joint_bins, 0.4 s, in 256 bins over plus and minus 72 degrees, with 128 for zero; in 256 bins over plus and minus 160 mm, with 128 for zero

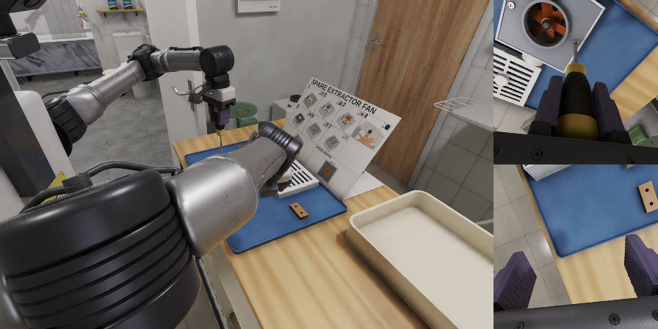R joints 117 15 -119 90 -40 48 133, 530 46 203, -7 50 -86, 99 14 0, 94. L joints 110 67 -95 113 103 -99 -93, 447 351 231, -1 -2 -100, -64 77 -1, 29. Torso joints 380. Base. Camera 456 -429 598, 8 82 -57, 100 -10 1

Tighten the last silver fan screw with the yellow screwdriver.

128 128 128 128 128 128 128 254 124 128 133 127 128 124 62 2 129 128 128 128
